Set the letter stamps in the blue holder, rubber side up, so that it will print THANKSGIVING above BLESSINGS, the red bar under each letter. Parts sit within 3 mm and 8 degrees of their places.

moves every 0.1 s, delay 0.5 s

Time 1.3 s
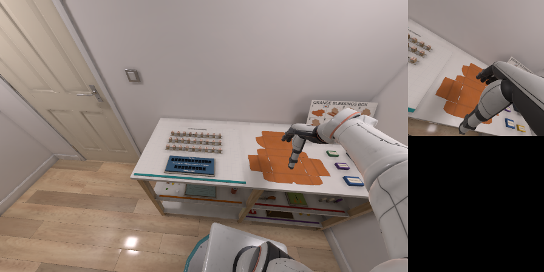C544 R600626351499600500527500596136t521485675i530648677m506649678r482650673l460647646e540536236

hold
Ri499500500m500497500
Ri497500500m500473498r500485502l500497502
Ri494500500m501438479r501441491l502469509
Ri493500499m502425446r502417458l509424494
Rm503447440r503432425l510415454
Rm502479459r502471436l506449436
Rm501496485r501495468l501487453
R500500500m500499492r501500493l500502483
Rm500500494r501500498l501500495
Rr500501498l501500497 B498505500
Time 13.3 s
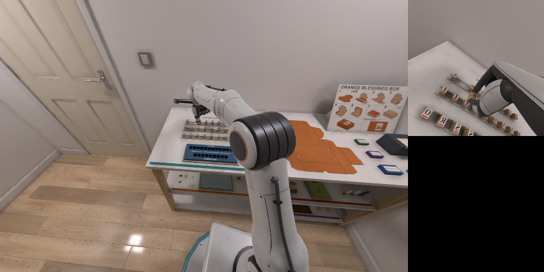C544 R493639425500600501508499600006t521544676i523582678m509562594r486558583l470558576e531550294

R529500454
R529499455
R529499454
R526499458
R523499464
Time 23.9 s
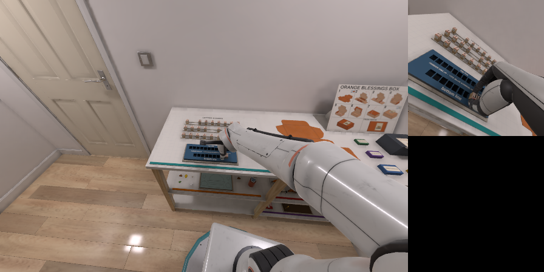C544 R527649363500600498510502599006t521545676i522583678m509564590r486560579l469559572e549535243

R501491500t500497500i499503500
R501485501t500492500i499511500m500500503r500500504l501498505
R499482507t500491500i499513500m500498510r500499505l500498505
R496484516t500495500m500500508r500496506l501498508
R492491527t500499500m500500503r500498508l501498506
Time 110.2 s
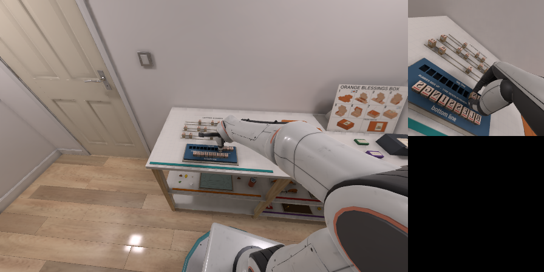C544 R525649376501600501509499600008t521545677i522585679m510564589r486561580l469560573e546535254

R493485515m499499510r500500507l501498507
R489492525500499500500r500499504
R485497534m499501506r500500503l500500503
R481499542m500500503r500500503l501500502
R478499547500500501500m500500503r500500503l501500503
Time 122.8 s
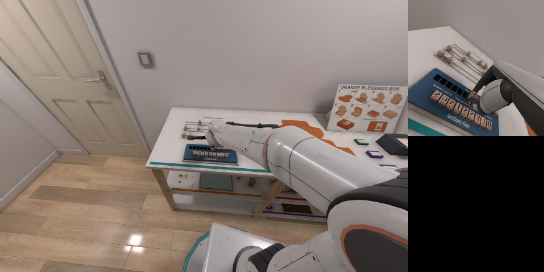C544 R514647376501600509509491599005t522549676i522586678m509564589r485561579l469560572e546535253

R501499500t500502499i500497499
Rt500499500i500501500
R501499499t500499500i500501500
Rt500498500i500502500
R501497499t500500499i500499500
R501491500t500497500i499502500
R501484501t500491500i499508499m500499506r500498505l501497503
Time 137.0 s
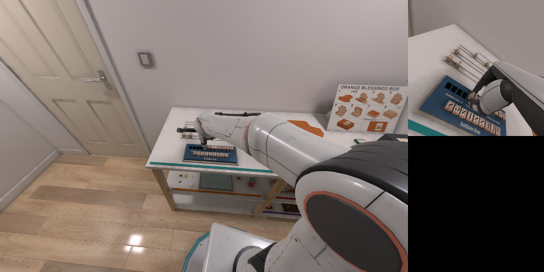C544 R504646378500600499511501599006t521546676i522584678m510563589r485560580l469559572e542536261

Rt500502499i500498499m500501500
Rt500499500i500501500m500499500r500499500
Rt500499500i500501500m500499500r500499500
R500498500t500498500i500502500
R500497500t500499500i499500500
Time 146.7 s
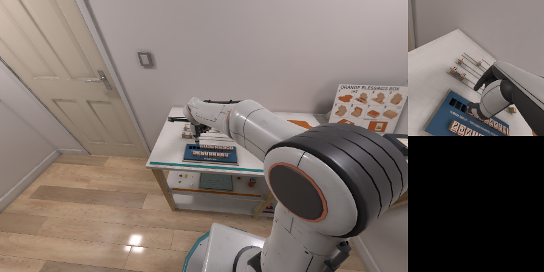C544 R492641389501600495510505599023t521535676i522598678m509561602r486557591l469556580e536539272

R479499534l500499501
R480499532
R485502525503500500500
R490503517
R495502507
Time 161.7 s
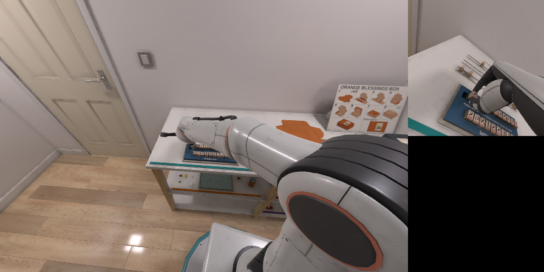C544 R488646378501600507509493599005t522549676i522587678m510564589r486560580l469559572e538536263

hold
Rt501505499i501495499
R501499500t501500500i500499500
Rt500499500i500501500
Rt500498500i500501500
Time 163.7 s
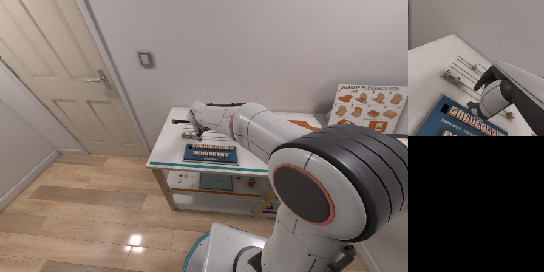C544 R499641394501600504509495600022t521535676i521598678m509560603r486558591l470555583e538538269

R530499541
R528499538501500500500
R526499534500500500500
R519501525500500500500
R512504516
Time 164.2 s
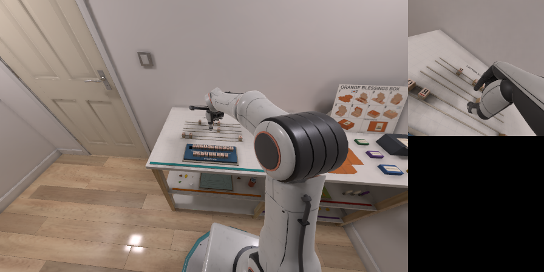C544 R515641417500600501508499600023t521535676i521598678m509561605r486557594l469555585e539544286

R506503508
R503500502501500500500
hold
hold
R500506499t500502500i500496500
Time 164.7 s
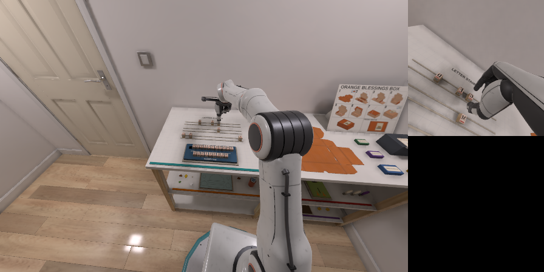C544 R527642435500600499508501600023t521535676i521598678m509561605r486557594l469555585e541553301

R500513499t500504500i500494500
R500515498t500504500i500494500
R500512498t500504500i500494499
R500507499t500503500i501494500
R501505499t500503500i501495500
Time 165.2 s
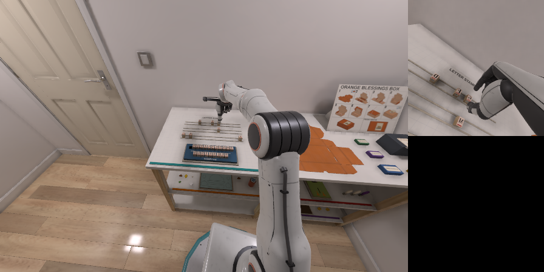C544 R528643437500600500508500600023t521536676i521598678m509561605r486557594l469555585e542555303

R501502499t499504500i500495500
Ri500494500
Rt500504500i500495500
R500498499t500501500i500499500
R500493499t501503499i501496498r500500499l501500499
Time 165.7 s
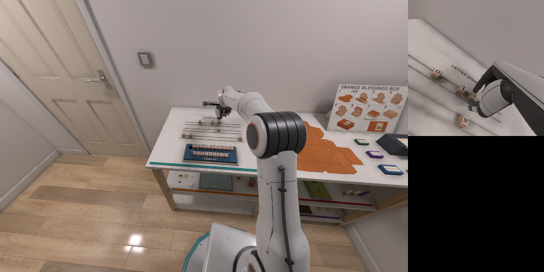C544 R528650437500600500508500600012t522541676i522588678m509561605r486557594l469555585e542556305

R501486499t501507498i501492497m500500496r500500496l501501497
R500480498t501510497i502490497l501501496
R498478496m500500495r500500496l501501496
R492480488m500500495r500500496l501501496
R486484479i501491497r500500496
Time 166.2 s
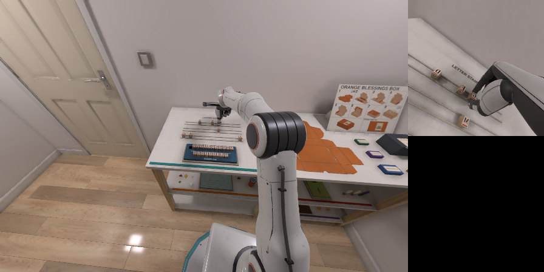C544 R528650437500600500508500600007t521544677i522584679m509562605r486557594l469555585e542556305

R478489471m500500496r500501496l500501497
R474494466m500500496r500501496l500500497
R472498464m500500496r499501496l500501497
R472499463m500500496r499501496l500501497
R472500463m500500496l500501497
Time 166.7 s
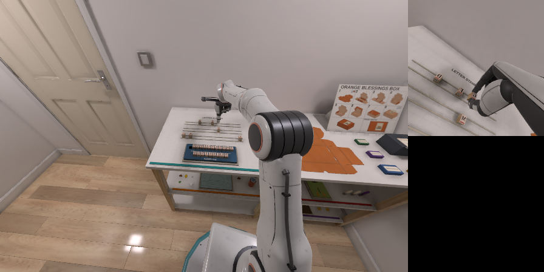C544 R525641433500600500508500600005t521545676i523583678m509562598r486557587l470557579e541553301

R472499464
R472499464m500502498r500502499l500501499
R472499463
R472500463
R472499464
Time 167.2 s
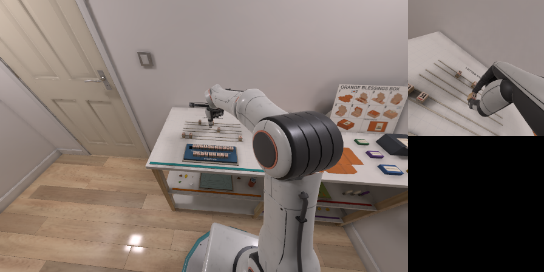C544 R511639415500600501508499600006t521545676i523583678m510562592r486558581l469559574e538545287

R473499465
R475499468
R479500472
R484500478
R489501484499500501500
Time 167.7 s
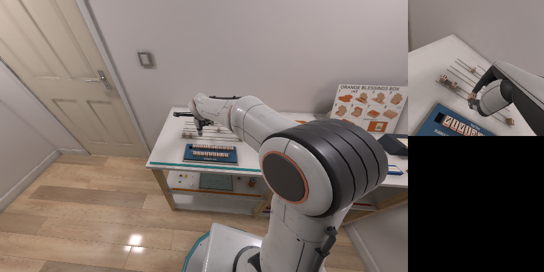C544 R497639398500600501508499600007t521545676i523583678m510564590r486560580l469560573e537539274

R492503488
R496502494
R499500498
hold
hold
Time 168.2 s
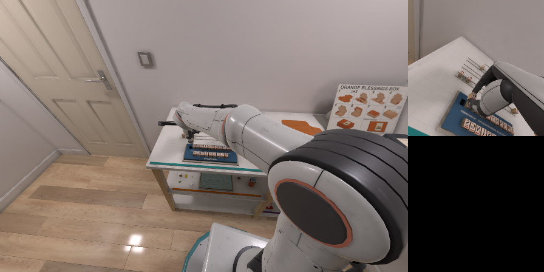C544 R484639382501600501508499600007t521545676i523583678m510564590r486560580l469560573e537537266

R501505500499501499500
R501511501499502498500
R501513501
R501510500
R501508499
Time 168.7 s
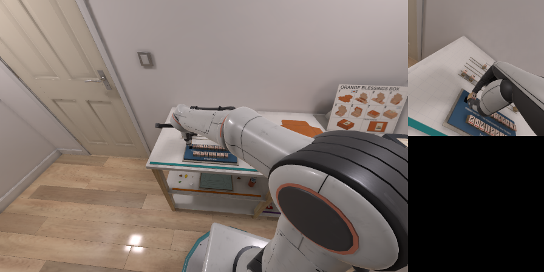C544 R483640379500600500508500600007t521545676i523583678m510564590r486560580l469560573e537537265

R500507499
R500508499
R501509499
hold
hold
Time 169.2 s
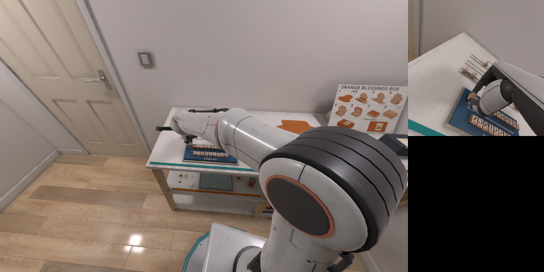C544 R483645380502600499510501600007t521545676i523583678m510564590r486560580l469560573e535538268

hold
hold
hold
R500499500
R501499500
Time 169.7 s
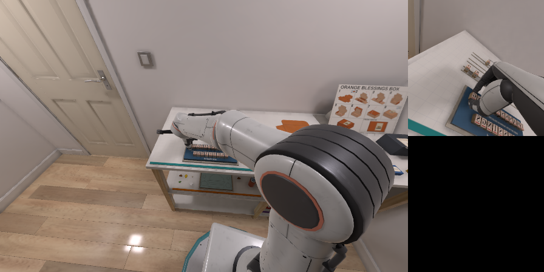C544 R483649380502600499510501600007t521545676i523583678m510564590r486560580l469560573e534538269

R501499500
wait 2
Rt501505499i501496499
R501498500t500501500i500500501
Rt500499500i500501500
Rt500498500i500501499
R500499499t500498500i500502499
R500497499t500501500i500499500
R501492499t500496500i499505500m500500501r500500501l500500501
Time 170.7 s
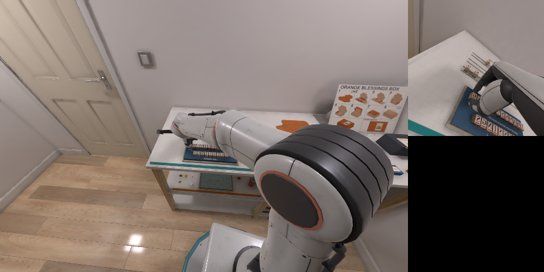C544 R483649380502600499510501600007t521545676i523583678m510564590r486560580l469560573e534538269

R501485499t500491500i499512500m500501505r500498506l500500504
R501478499t500492500m499498509r500498505l501497507
R500473499t500500501i499503500m500495508r500496506l502495506
R498468501t500498500i499504500m499498508r500499507l501497505
R495464503t500492500i499509500m500500507r500500506l501499504
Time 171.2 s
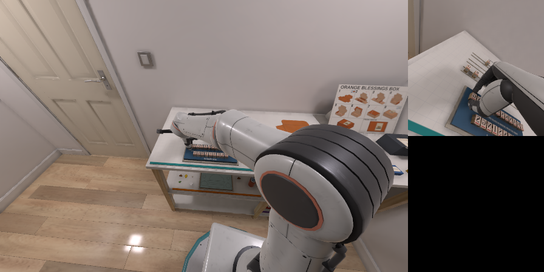C544 R483648380502600499510501600010t521543676i523585678m510564590r486560580l469560573e534538269

R493463504500501500500t500486500i500514500r500501505
R493463504t500488500i500512500l500500502
R494468504l500500502
R496475503t500497500
R498483502
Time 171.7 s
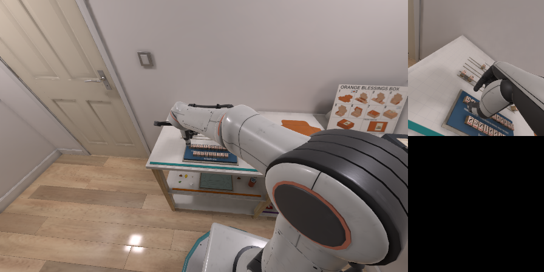C544 R482636380502600499510500600020t521536677i522596678m509560600r486556589l470555580e536537266

R499489501
R500495500
R500498499
hold
hold
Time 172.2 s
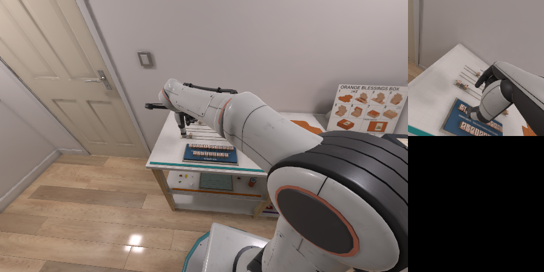C544 R479620382502600500511500599043t521522677i521611678m509562605r486557593l470555584e536537265

hold
hold
hold
hold
hold
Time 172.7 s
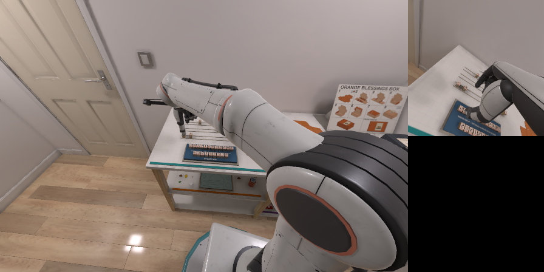C544 R478616383502600499510501599044t521521677i521612678m509562605r486557594l470555585e536537265

hold
hold
hold
hold
hold
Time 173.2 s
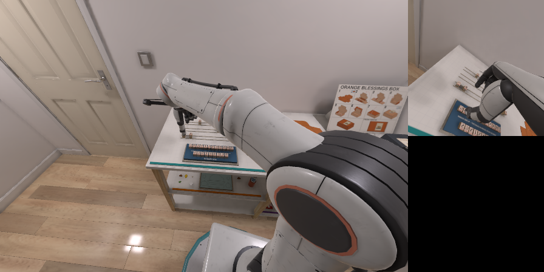C544 R478616383502600499510501599044t521521677i521612678m509562605r486557594l470555585e536537265

done
